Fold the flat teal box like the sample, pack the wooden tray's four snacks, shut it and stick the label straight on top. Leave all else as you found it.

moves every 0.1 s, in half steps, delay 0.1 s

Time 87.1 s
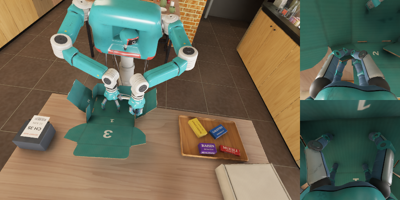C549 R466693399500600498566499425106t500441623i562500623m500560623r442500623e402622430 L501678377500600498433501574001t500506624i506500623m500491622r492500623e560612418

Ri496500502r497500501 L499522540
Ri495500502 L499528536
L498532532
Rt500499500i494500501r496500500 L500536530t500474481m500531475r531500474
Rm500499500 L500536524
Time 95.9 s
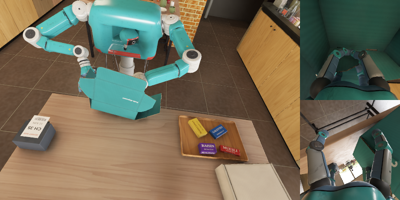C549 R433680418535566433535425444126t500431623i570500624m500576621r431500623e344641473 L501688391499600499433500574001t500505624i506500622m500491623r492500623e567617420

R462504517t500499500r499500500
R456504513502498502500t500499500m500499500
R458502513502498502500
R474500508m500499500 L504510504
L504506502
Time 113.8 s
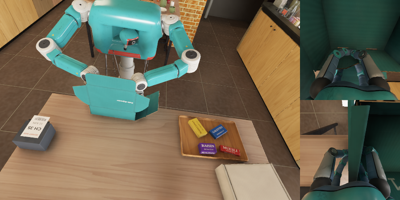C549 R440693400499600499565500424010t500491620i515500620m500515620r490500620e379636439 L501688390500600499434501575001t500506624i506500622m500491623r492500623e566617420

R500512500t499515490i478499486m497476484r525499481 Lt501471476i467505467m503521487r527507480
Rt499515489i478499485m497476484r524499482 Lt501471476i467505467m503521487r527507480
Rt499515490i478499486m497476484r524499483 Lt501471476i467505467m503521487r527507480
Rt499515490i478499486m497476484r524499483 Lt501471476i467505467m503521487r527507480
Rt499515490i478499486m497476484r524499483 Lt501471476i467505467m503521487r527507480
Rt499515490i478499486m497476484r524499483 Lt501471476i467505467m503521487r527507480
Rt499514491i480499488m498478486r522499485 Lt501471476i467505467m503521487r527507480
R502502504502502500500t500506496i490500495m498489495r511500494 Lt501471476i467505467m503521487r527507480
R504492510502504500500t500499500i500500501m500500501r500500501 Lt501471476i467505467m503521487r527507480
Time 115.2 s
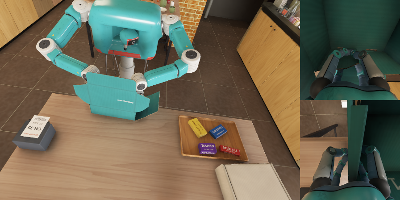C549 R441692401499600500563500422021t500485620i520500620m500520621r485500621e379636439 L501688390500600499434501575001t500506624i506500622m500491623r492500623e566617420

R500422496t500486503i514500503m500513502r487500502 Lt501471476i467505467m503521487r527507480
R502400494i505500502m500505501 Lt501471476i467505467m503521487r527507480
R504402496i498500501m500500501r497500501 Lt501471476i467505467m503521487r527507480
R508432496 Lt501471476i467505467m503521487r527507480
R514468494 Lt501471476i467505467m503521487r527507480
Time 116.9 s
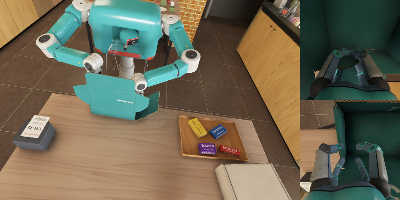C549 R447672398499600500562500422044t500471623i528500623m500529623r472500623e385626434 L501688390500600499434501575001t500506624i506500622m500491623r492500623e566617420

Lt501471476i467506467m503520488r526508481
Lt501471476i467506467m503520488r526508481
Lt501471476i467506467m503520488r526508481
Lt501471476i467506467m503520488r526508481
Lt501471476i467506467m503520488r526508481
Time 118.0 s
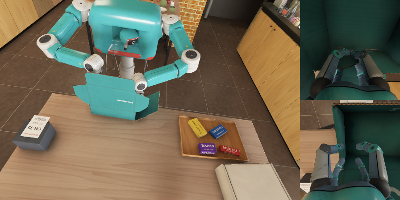C549 R448674398499600500562501422043t500472623i528500623m500529623r472500623e386627434 L501688390500600499434501575001t500506624i506500622m500491623r492500623e566617420

R498526500498500498500 Lt501471476i467506467m503520488r526508481
Rr499500501 Lt501471476i467506467m503520488r526508481
Ri498500499m500498499r501500500 Lt501471475i467506466m503520488r526508480
Rt500503500i493500498m500492498r506500499 Lt501471475i467506466m503520488r526508480
Rt500505499i490500497m500490497r509500497 Lt501471475i467506466m503520488r526508480
R498514500e490502504 L500498500t501471476i467506466m503520488r526508481
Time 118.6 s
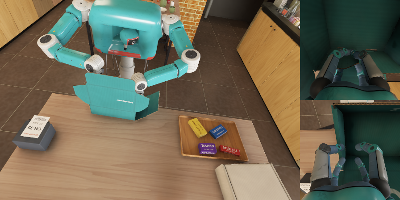C549 R448674398498600500562501422039t500473622i525500622m500525622r475500622e386627434 L501688390500600499434501575001t500506624i506500622m500491623r492500623e566617420

R500500498t500498502i505500502m500505502r495500502 L500496498t501474479i468504468m502518489r525505482
R500484496t500497503r492500503 L500494498t500487492i484502489m501508496r512503494
R500470500t500497502i506500502m500505502r495500502 Lt500501500i501500500m500499500r499500500
R504468502498500490500t500501500i498500500m500497500r502500500 L500494502t500502500i502500500m500498500r498500500
R508480500496500480500t500502500i500500501m500499500r501500500 Lt500503500i503500500m500497500r497500500
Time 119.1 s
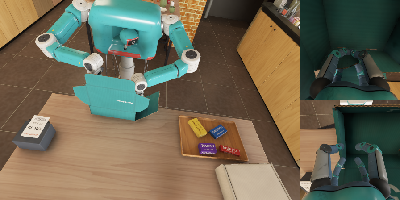C549 R448671398500600500562500422041t500472623i526500623m500527623r473500623e385625434 L501687389500600500434501575004t500507624i508500623m500490623r491500623e566617420

R510488498496500474500t500504499i497500499m500496499r503500499 Lt500503499i503500499m500496500r496500499
R514490498498500472500t500510496i487500495m500487495r513500495 L500496502t500505499i503500500
R518496498498500476500t500503500i498500500m500499500r502500500 L500460506t500511499i510500500m500490500r490500500
R520504498498500482500t500504499i494500498m500494498r506500498 L500412510t500511500i511500501m500490500r490500501
R520508498498500484500t500496502i505500503m500505503r495500503 L504386510t500508500i510500501m500490500r491500501
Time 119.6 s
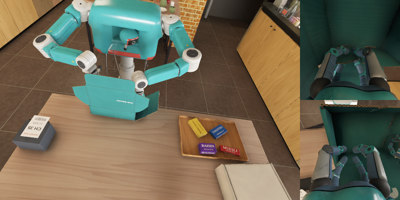C549 R452669397522597497560484422026t500479622i519500621m500518621r481500621e380628436 L501682390500600500434500575019t500516623i514500623m500484623r484500623e566615420

R522510498498500484500t500501500i499500500m500499500r500500501 L510388512500502504500t500506500i508500501r493500501
R522508498498500486500t500498501i503500502m500503502r496500502 L530408510502502512500t500507500i509500500m500491500r491500500
R522508498498500486500t500501500i498500500m500499500r501500500 L554432505502504520500t500507500m500494500r493500500
R524510498498500486500t500499501i501500501m500502501r499500501 L574456503502504528500t500508500i509500500m500491501r491500500
R522510498498500486500t500501499i498500499m500498499r503500499 L586470501505506536500i505500500m500495500r495500500
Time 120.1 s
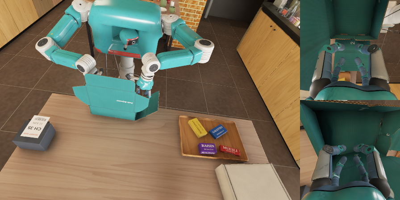C549 R459672396537593495557474422029t500478623i520500623m500520623r479500623e380635438 L511657392486599501436490576044t500528624i527500623m500471623r471500624e583603426

R520512498498500486500t500500501i501500501m500501501r499500501 L590482499505506538500t500507500i508500500m500491500r492500500e601508566
R520512498498500486500t500501500r500500501 L586492497503504538500t500504500i504500500m500496500r497500500e587508567
R518516498498500488500t500501500i497500499m500498499r502500499 L578506495503504538500t500508500i509500500m500492500r492500500
R516522498498500490500t500501500i499500500m500500501r501500500 L574522493505502538500t500503500i503500500m500499500r499500500
R514524498500500492500i500500499m500500501 L568534493505500536500t500508500i509500500m500492500r492500500
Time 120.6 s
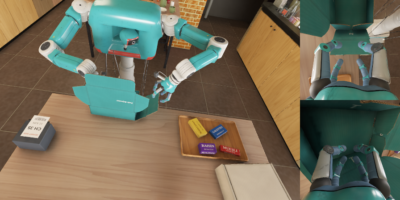C549 R464677394547588494554466423027t500479623i519500623m500520623r480500623e381640441 L533657391451587506448465578061t500537624i536500623m500463623r463500624e605607444

R514526498500500492500i501500501m500501501 L560542493503500534500t500502500i502500500m500499500r499500500
R512528498498500492500t500501500 L546550495502500528500t500508500i509500500m500491500r491500500
R512528500498500492500 L530558498502500522500
R512528498500500492500 L514566500502502516500
R512528498500500492500 L504570500500500510500
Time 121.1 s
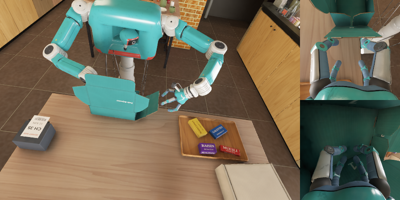C549 R468685393554584494551462423027t500480623i520500624m500520624r480500623e383646443 L543672389431572509458451577077t500545624i545500623m500455623r455500624e609619450

R508520498 L500550500500500504500
L498518502
hold
hold
hold
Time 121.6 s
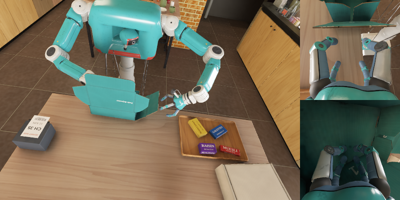C549 R469688393555583494550461423027t500480623i520500624m500520624r480500623e384648444 L543679389430571509459450577079t500546624i546500623m500454623r454500624e608623450

hold
hold
R498498502
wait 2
R498506500500498500500 L488496506500498502500
R496516498500496500500 L478496510500496502500
R496522496500494500500 L472496512500494502500
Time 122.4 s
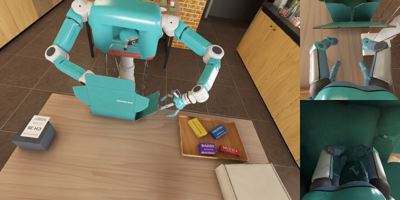C549 R468689393555583494551461423027t500480623i520500624m500520624r480500623e384648444 L542679390430571509459450576079t500546624i546500623m500454623r454500624e608623450

R498520496498494500500 L470494512500494502500
R500512498 L456492511500496504500
R500510500500500500500t500497502r498500501 L440490507500500504500t500501500i501500500r499500500
Rt500496502 L428484505502500504500e482500476
Rt500495503r497500502 L426478505502500504500t500502500i502500500m500499500r498500500
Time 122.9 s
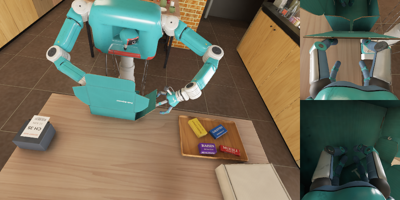C549 R468692392556583495553460425024t500483621i520500624m500520624r482500622e385649444 L529677392428569506458449575079t500546624i546500623m500454623r454500624e607624448

R500510500t500494503r496500502 L428476507
L430478507500500502500
Rt500493503r495500502 L436484505m500499500
Rt500492503 L444492505r500500499
Rt500492504r494500503 L458500503
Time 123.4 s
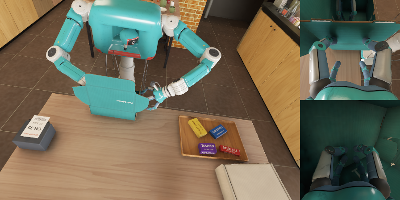C549 R468692392556583495553460425024t500483622i520500624m500520624r482500622e385649444 L510672394426567506459448575080t500547624i547500623m500453623r453500624e600624441

Rt500491504 L466504503500500498500t500500499i499500500m500501500r501500500
Rt500490504r493500503 L472506502500500496500r501500500
L474506502500500496500
Rt500489504r492500502 L484504502t500501500
L492502502500500498500
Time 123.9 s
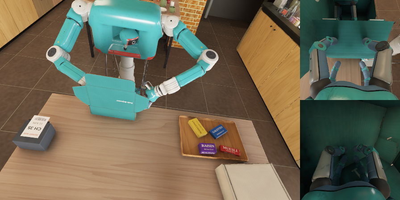C549 R468692392556583495553460425025t500483622i520500624m500520624r482500623e385649444 L503674395428569506458449575079t500546623i546500623m500453623r453500623e596625438

Rt500488504r491500502
hold
Rt500488504 L498500502500502496500t500497501i498500500m500503500r503500500
Rt500487505r492500503 L494504502500502482500t500493500i491500499m500509499r509500499
L488510502497500466500t500486499i480500497m500520497r520500497
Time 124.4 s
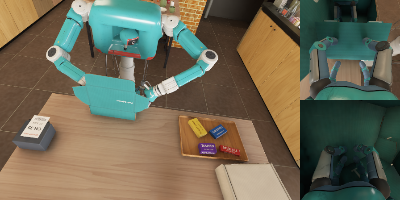C549 R468691392556583495553460425025t500482622i520500624m500520624r480500623e385649444 L502674395429570506457450575079t500546623i546500623m500454623r454500623e596624437

Rr492500503 L486512500497500456500t500477494i467500491m500531491r531500491
Rt500487504 L490512502497500454500t500472491i463500486m500535486r535500486
Rt500486504 L488512502497500454500t500486496i479500493m500520493r522500493e441456459
L482512504497502454500t500512504i517500506m500488504r490500504
Rt500487503 L484514502495502456500t500519507i525500510m500479507r481500507
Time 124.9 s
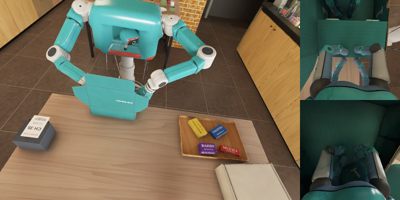C549 R468691392555583495553460425027t500480623i520500624m500520624r479500623e385649444 L502677395460592503441471576026t500520617i511500613m500481617r480500617e585613428

L488520502497500458500t500520507i524500510m500477507r479500507
Rr495500502 L496526500497500460500t500506502i519500506m500491502r491500502
L500528500497500464500i508500503m500501500r501500500
L502534500500500476500t500493498i494500499m500511497r511500497
Rr495500502 L504538500t500489497i481500496m500517496r518500495
